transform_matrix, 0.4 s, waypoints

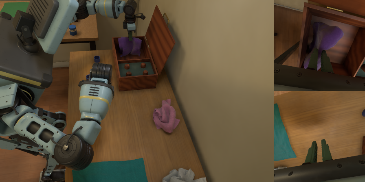R 425 -210 179, -1 0 -100, 1 100 0, 13. L 646 350 147, 5 0 -100, -2 -100 0, 10. Base. Camera 401 -815 959, 18 64 -74, 98 -19 7
right matrix: -1.000 0.007 -0.008 0.425 0.007 1.000 -0.004 -0.210 0.008 -0.004 -1.000 0.179; gripper: 0.013
left matrix: 0.999 -0.019 0.048 0.646 -0.019 -1.000 0.001 0.350 0.048 -0.002 -0.999 0.147; gripper: 0.010
base: 0.000 0.000 0.000

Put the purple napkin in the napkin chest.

left matrix: 1.000 -0.019 -0.003 0.646 -0.019 -1.000 0.003 0.279 -0.003 -0.003 -1.000 0.072; gripper: 0.005
